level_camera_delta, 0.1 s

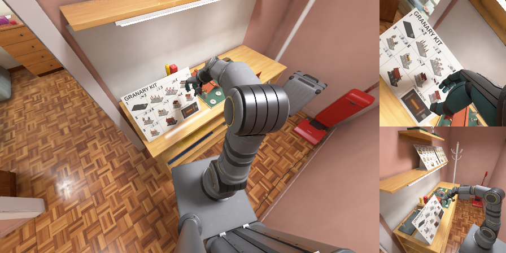R 11 473 513, -1 100 3, -71 -2 70, 35, tips 12 15 105, 18 63 105, 4 63 105. Base. Head -15 58. Camera 715, 0 85 53, 100 0 0

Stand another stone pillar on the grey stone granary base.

R500501501500500500500t500500500 B528443539
